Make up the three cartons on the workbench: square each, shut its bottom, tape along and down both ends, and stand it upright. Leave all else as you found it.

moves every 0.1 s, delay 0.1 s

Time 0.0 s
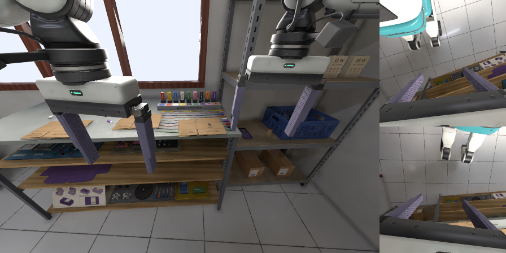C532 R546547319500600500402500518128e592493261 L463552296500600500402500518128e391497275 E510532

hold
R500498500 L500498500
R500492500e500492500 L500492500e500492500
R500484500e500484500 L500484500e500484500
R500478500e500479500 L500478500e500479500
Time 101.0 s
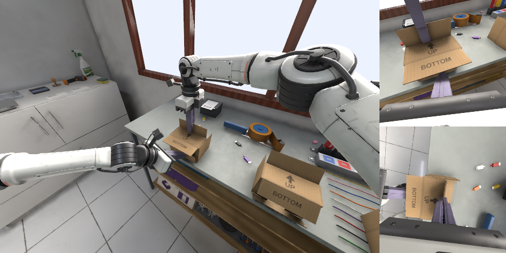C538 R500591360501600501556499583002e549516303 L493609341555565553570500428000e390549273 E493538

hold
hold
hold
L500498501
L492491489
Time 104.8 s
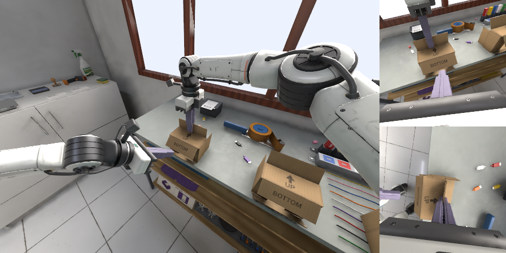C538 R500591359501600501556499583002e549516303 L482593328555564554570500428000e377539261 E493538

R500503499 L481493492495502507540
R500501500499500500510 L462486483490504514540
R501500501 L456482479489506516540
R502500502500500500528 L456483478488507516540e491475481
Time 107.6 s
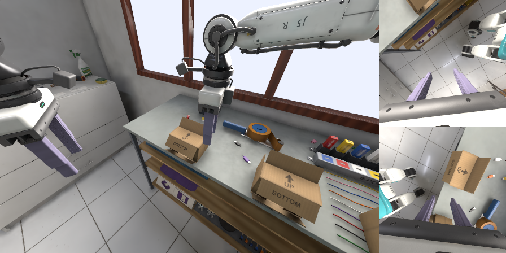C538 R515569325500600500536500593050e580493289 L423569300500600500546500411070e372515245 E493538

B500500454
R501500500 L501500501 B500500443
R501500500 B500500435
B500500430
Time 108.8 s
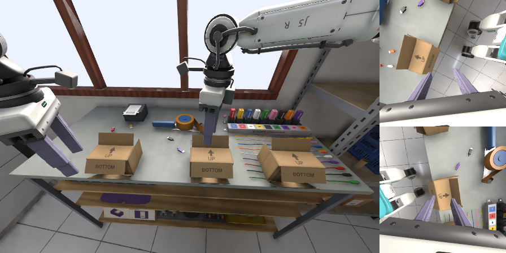C538 R515569324500600500536500593050e581493289 L423569300500600500546500411070e373515246 E493538

R499500500 B500500488
R498500500 L498500499500500500500 B502500492
B506500483
B512500468
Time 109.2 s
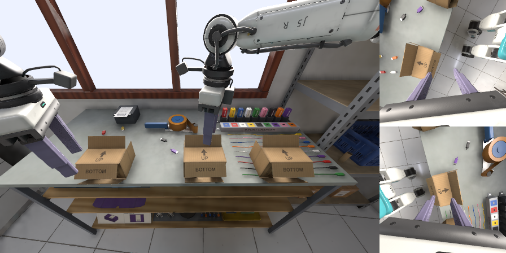C538 R515569325500600500536500593050e580493289 L423569300500600500546500411070e373515245 E493538

R502501501 L502500502 B518499453
B522499441
B525498433
R501500500 B526498430
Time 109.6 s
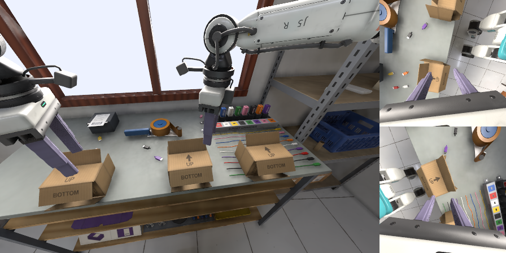C538 R515569324500600500537500593050e579493289 L423569300500600500546500411070e372515242 E493538

B526498430
B524499433
L500500500 B522499440
B518499451
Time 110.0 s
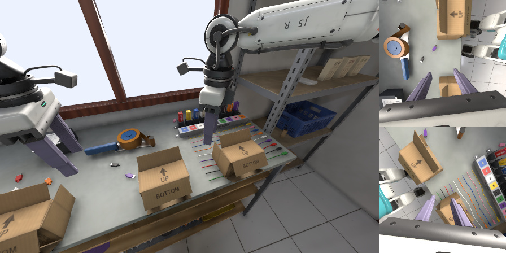C538 R515569324500600500536500593050e579493289 L423569300500600500546500411070e372515242 E493538

B513499464
B508500479
R499499499 L499500498
R498499500
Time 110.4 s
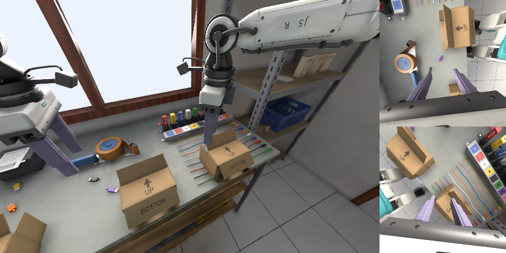C538 R515569324500600500536500593050e581493288 L423569300500600500546500411070e373515246 E493538

L499500499
hold
R500501500
hold
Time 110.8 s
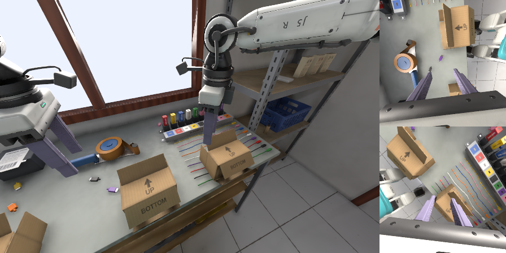C538 R515569325500600500536500593050e580493289 L423569300500600500546500411070e373515246 E493538

hold
hold
E505499
E527497
E558493
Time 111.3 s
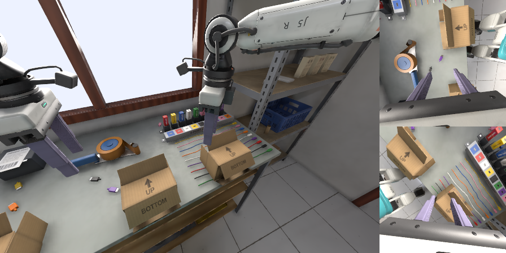C538 R516569324500600500538500593050e581493288 L424569301500600500545500411070e373515248 E494538

E588490
E601489
E594490
E566493
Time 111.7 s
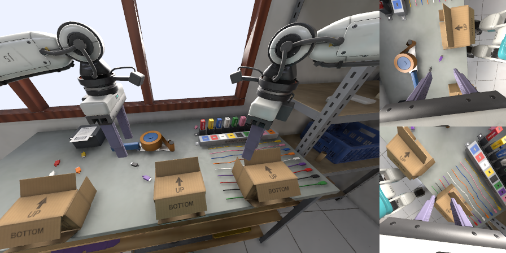C535 R549570312500600500568500574050e597494255 L455570322500600500511500401070e388516290 E514536

hold
hold
hold
hold
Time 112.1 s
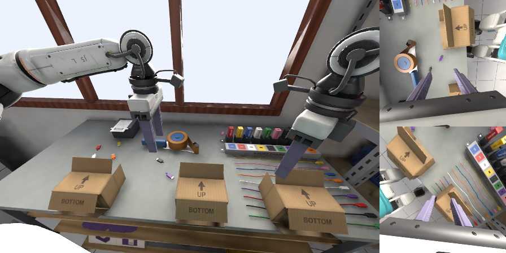C534 R563571302500600500579500561050e601495237 L472570328500600500494500400070e401516308 E524534

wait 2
L496510521500500500475
L493520541
L491525549
L491525550
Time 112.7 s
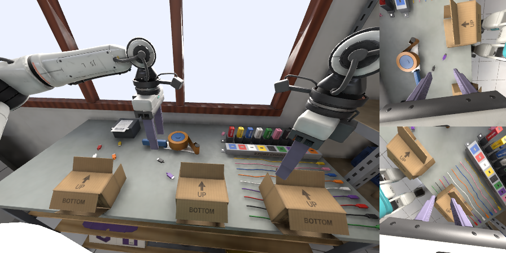C534 R563571302500600500579500561050e601495237 L470574337500600500494500400070e402519309 E524534

L491524550
L491524549
L491525549501501500500e517505510
L492525546e520505511
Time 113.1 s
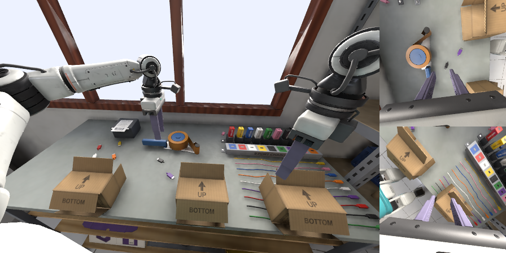C534 R563571302500600500579500561050e601495237 L466585358500600499494499400045e407523314 E524534

L494526537e517510510
L496528526
L498527515
L499525505
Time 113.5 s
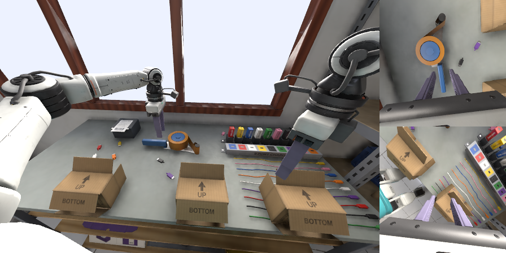C534 R563571302500600500579500561050e601495237 L464595373500600499493499400045e414527318 E524534

L500517501
L500510500
hold
hold
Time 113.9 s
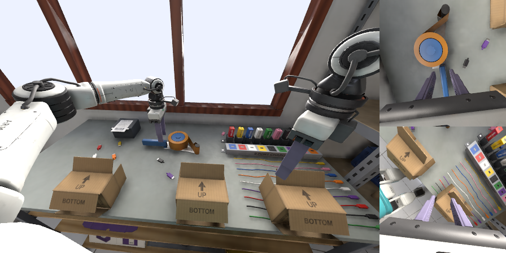C534 R563571302500600500579500561050e601495237 L464604375500600500493500400045e415530319 E524534

L500500500
hold
L500502500
L500509500
L500517500
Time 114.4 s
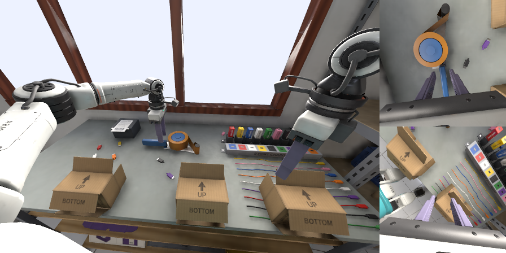C534 R563571302500600500579500561050e601495237 L464605375500600500493500400045e415531319 E524534

L500520501
L500521500
L500521500
L500520500
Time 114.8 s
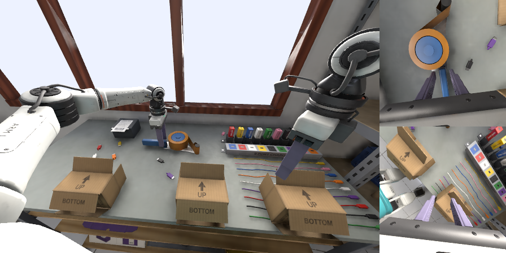C534 R563571302500600500579500561050e601495237 L464613375500600500493500400045e415534319 E524534

L500512501
hold
hold
L500499500500500500460
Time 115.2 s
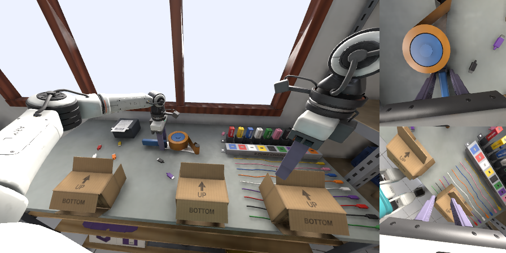C534 R563571302500600500579500561050e601495237 L463619375500600500493500400045e416536319 E524534

L500499500500500500460
L500500500500500500460
L500500500500500500465
hold
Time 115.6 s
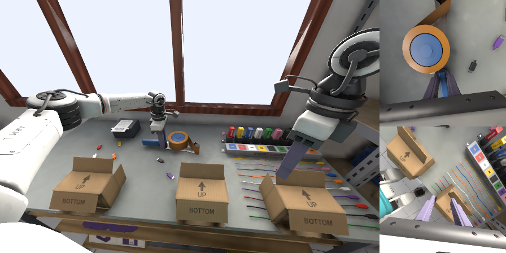C534 R563571302500600500579500561050e601495237 L463618375500600500493500400022e416536319 E524534

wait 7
L500489500
L500476499
L503461496
L504452490
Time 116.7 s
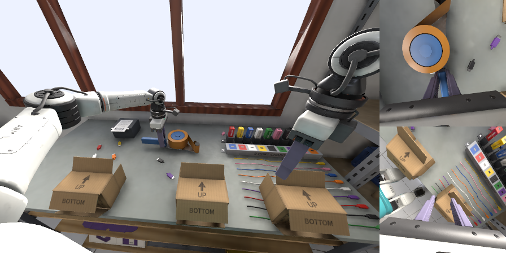C534 R563571302500600500579500561050e601495237 L463614375499600500493499400022e415534319 E524534

L506448487e492477493
R500500502500500500496 L507449484e493478493
R498501514 L508454478e492482493
R495502528 L510462472e490486492
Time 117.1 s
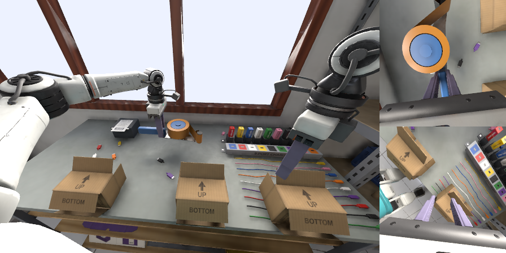C534 R563571302500600500579500561050e601495237 L465595371499600500493500400022e413525317 E524534

R493503534 L513473465e489490492
R493503535 L516482458e489491492
R494503534 L518488452
R494503535 L518492450
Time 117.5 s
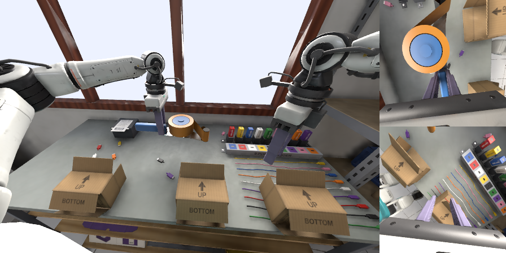C534 R561572313500600499579500561046e593498248 L470581357499600500493500400022e409520314 E524534

R494502535 L518493449
R494502535 L519493449
R495503535 L519493448
R495503532 L518494452e505490499
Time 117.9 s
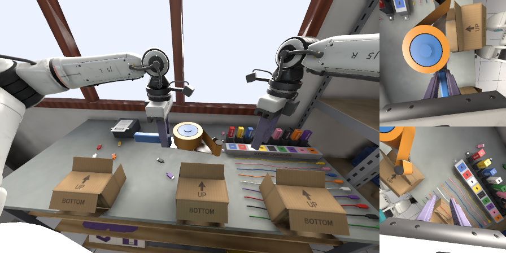C534 R558573331500600499579501561046e582505260 L478578333499600500493500400022e407518312 E524534

R497502520 L511496470e503492499
L505498489
R501499502
hold
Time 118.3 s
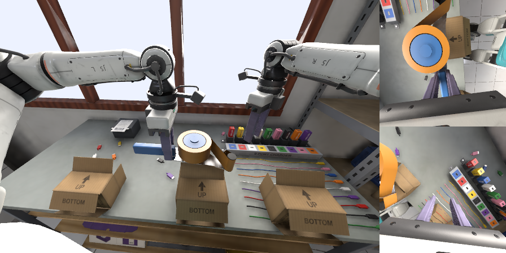C534 R557574339500600499579500561046e572511266 L483576320499600500493500400022e409515312 E524534

hold
L500499500501501498500
hold
B500500502
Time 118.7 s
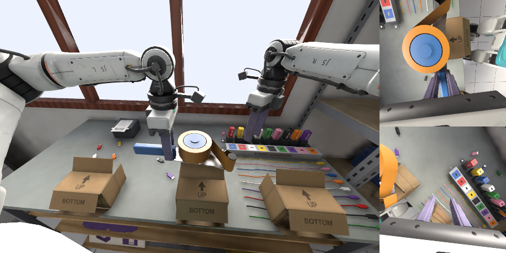C534 R557574340500600500579500561046e572511266 L483576320499600500492500400022e409515312 E524534

B500500506
B500500512
B500500519
B500500527
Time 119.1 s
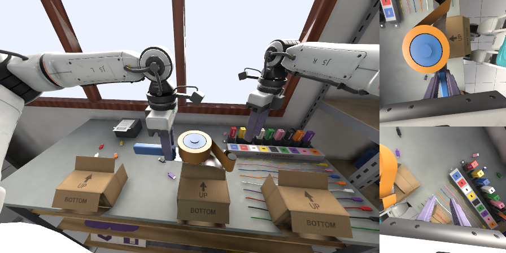C534 R557574340500600500579500561046e572511266 L483576320500600500492500400022e408515312 E524534

R499500500500499500500 B500500533
L500498500500499499500 B500500539
B500500545
R499500500 B500500550
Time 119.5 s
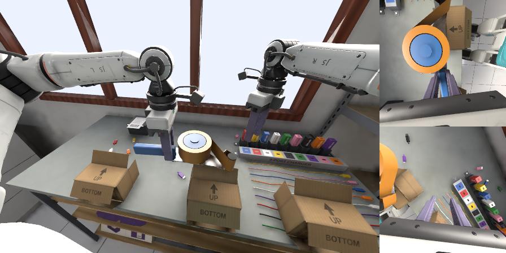C534 R557574340500600500579500561046e571511268 L483576320500600500492500400022e407515311 E524534

L499499500 B500500555
B500500561
B500500565
B500500569
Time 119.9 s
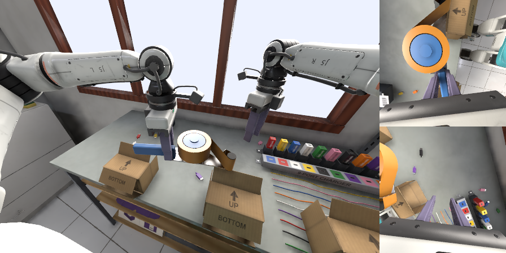C534 R556574340500600500579500562046e572511266 L483576320500600500493500400022e408515312 E524534

B500500573
B500500576
R499500500 B500500579
B500500581
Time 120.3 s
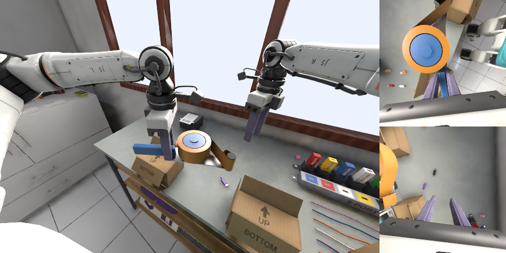C534 R556574340500600500579500562046e572511266 L483576320500600500493500400022e408515312 E524534

B500500583
R500499500 B500500584
B500500584
B500500584
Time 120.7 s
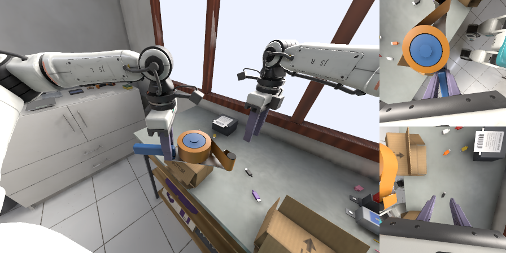C534 R556574340500600500579500562046e570512269 L483576320500600500493500400022e405515309 E524534

B500500584
B500500583
B500500581
B500500579
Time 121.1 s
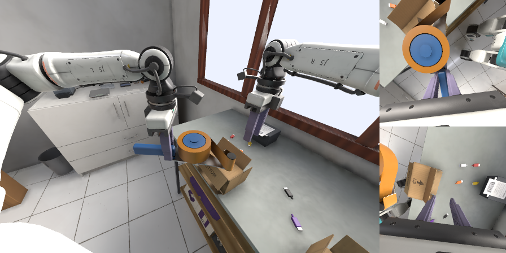C534 R556574340500600500579500562046e570512269 L483576320500600500493500400022e405515309 E524534

B500500576
B500500573
B500500569
B500500565
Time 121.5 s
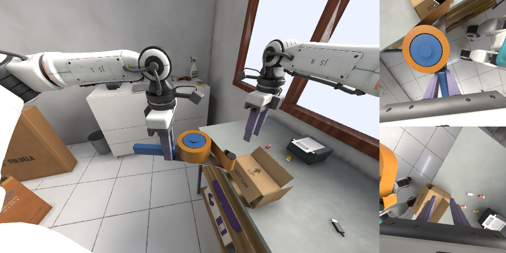C534 R556574340500600500579500562046e571512266 L483576320500600500493500400022e408515312 E524534

B500500561
B500500556
R501500499 B500500551
B500500545
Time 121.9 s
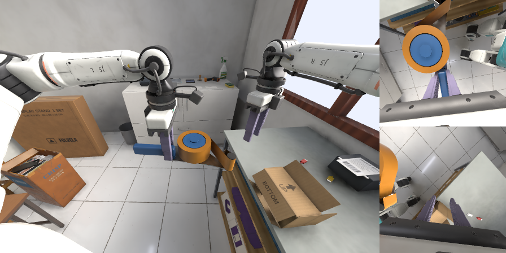C534 R556574340500600500579500562046e571511266 L483576320500600500493500400022e408515312 E524534

B500500539
B500500533
B500500527
L501498500 B500500520
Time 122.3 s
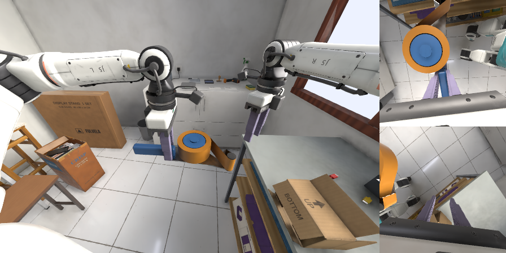C534 R556574340500600500579500562046e571511267 L483576320500600500493500400022e407515311 E524534

R501500500 B500500514
R502500499 L502499500 B500500507
R501500499
hold
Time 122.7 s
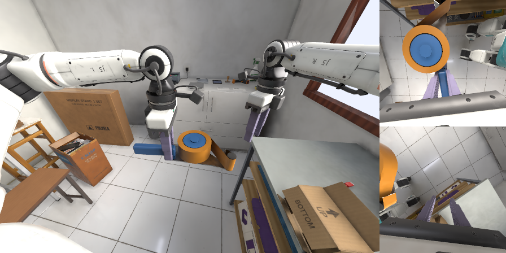C534 R557574340500600500579500562046e572511266 L483576320500600500493500400022e409515312 E524534

hold
hold
B499500500
B494500500
B484500500
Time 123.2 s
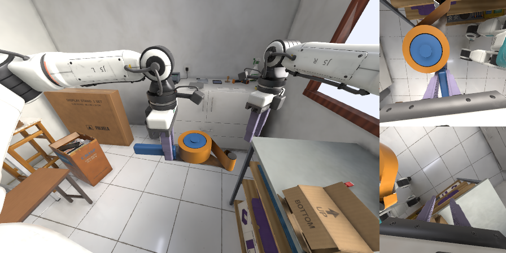C534 R557574339500600500579500562046e572511266 L483577320500600500493500400022e409515312 E524534

B472500499
B461500499
B452500499
R500499499 B445500498
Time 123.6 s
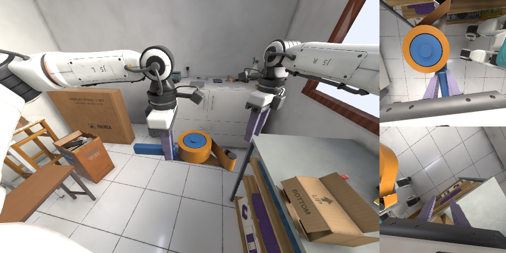C534 R557574339500600500579500562046e572511266 L483577320500600500493500400022e409515312 E524534

B439500498
B436500498
B434500498
B434500498
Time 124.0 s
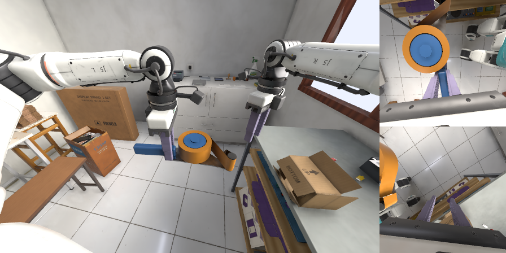C534 R557574339500600500579500562046e572511266 L483577320500600500493500400022e409515312 E524534

B436500499
B441500499
B447500498
B455500498
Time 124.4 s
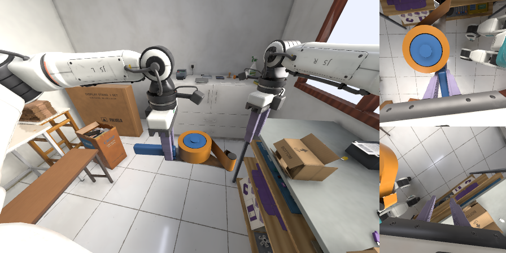C534 R557574340500600500579500562046e573511266 L483576320500600500493500400022e409515312 E524534

B463500499
B473500500
B484500500
B495500498
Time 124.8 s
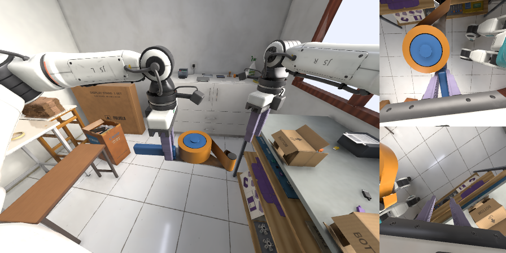C534 R557574340500600500579500562046e573511266 L483576320500600500493500400022e409515312 E524534

B501500492
B501500481
B500500469
R501499498 B499500458
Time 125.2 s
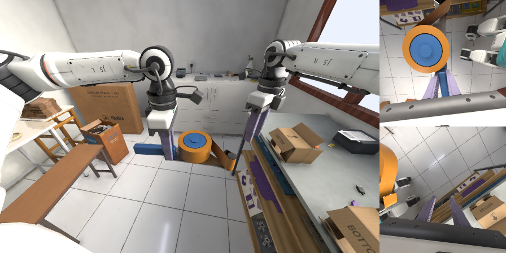C534 R557574339500600500579500562046e573511266 L483577320500600500493500400022e409515312 E524534

B500500448
L502499500 B500500440
R501500500 B500500433
R501500499 B499500427
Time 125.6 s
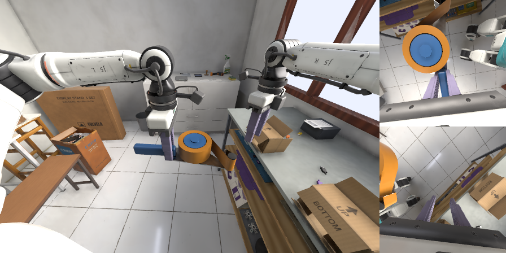C534 R557574339500600500579500562046e574511264 L483577320500600500493500400022e411515314 E524534

B499500424
B500500423
B500500423
B500500426
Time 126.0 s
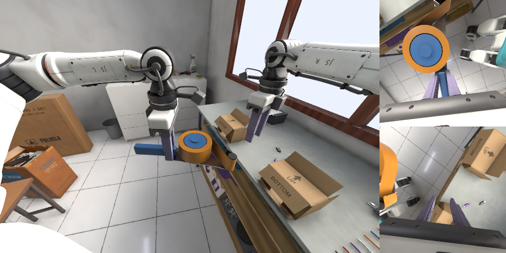C534 R557574339500600500579500562046e575511263 L483577320500600500493500400022e412515315 E524534

B500500430
B500500436
B500500444
B500500454
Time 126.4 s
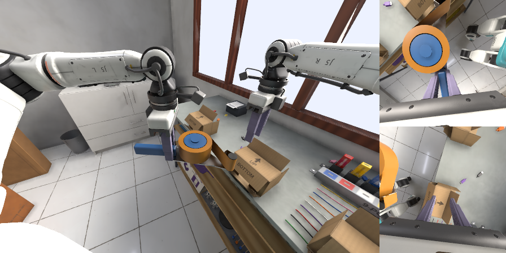C534 R557574339500600500579500562046e573511266 L483577320500600500493500400022e409515312 E524534

R499500500 B500500464
L499498500 B500500475
R499500500 B500500486
R498499500 L499499500
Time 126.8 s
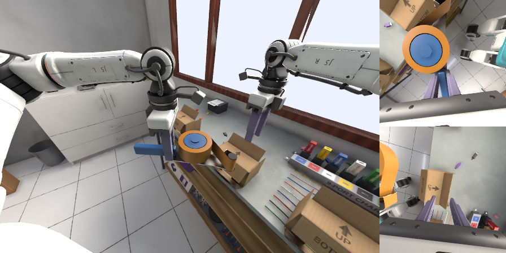C534 R557574339500600500579500562046e573511266 L483577320500600500493500400022e409515312 E524534

hold
hold
hold
R501500500
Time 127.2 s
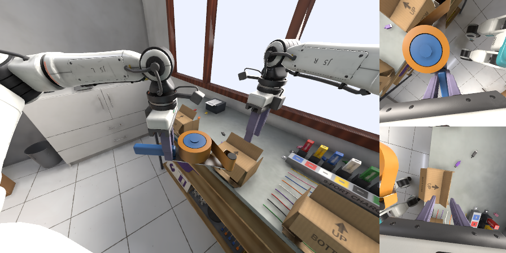C534 R557574339500600500579500562046e573511266 L483577320500600500493500400022e409515312 E524534

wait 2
E498500
E481502
E452505
E420509
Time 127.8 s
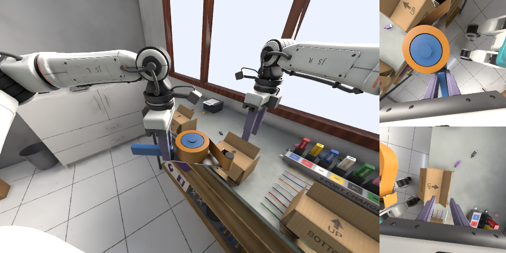C534 R552574342500600500576500565046e571511269 L479577319500600500497500400022e405515308 E522535

E401511
E402511
E424508
hold
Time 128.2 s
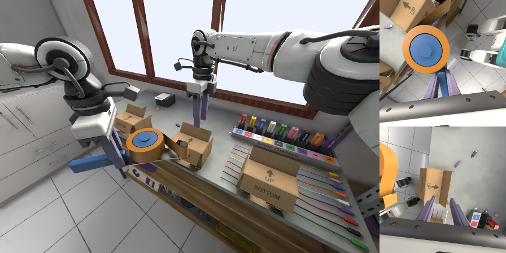C537 R504573354500600500545500589046e549510294 L445576305500600500536500407022e381514266 E499537

hold
hold
hold
hold
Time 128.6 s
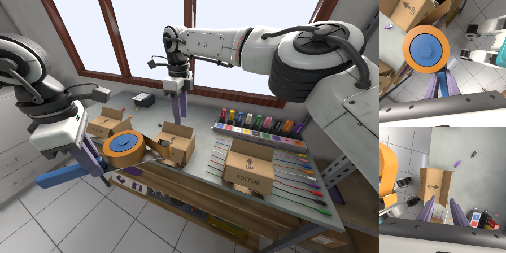C538 R490573354500600500536500593046e541510299 L437575299500600500546500411022e377514254 E493538

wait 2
R499513502
R498526505 L502502499
R497531504 L510519497501502499500
R498529502500501500492 L519537494501503499500
